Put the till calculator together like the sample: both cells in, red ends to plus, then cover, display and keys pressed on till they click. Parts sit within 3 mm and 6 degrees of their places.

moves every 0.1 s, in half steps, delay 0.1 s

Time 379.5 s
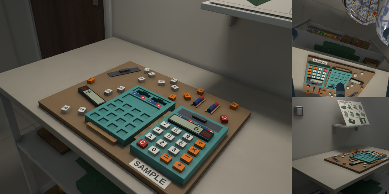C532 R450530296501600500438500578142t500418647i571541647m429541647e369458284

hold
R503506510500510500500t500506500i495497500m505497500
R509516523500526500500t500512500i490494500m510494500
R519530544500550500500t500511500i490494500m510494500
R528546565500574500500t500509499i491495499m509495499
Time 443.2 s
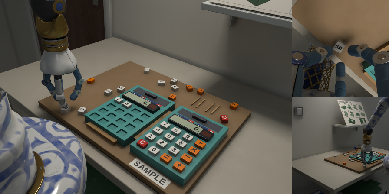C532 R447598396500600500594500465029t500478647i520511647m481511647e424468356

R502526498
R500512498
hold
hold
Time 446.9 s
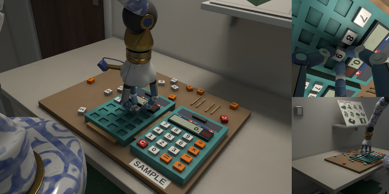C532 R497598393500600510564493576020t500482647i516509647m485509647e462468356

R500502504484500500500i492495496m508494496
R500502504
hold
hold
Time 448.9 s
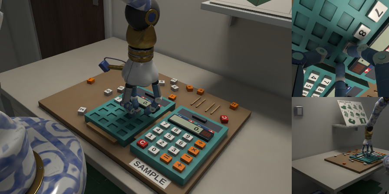C532 R498597388500600501564500577028t500477647i519510645m481511647e460469358

R500472496
R500472500i500500501
R500486500
hold
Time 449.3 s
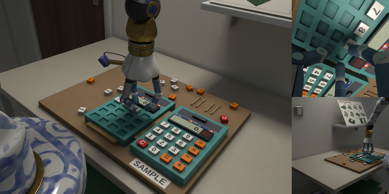C532 R498593387500600500564500577030t500477647i520512647m481511647e458467355

hold
R510498513500486500500e501506512
R526498529500468500500
R544500549500446500500
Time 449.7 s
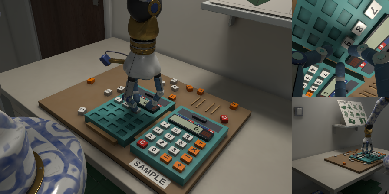C532 R500592390500600500558500581029t500477647i520511647m481511647e458468356

R560500567500428500500
R567500575500420500500
R565500575500418500500
R565500575502418500500
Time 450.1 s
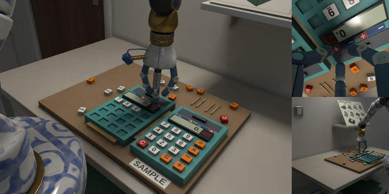C532 R513592404500600499508501600030t500477647i520511647m481511647e467474363

R565502573502422500500
R551514556502440500500
R533524536502460500500
R514518518502480500500
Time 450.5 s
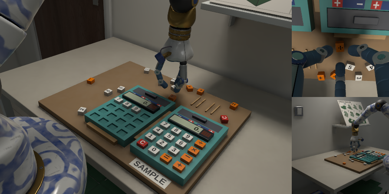C532 R525594418500600499458501591030t500477647i520511647m480511647e478485369

hold
hold
hold
R502518502
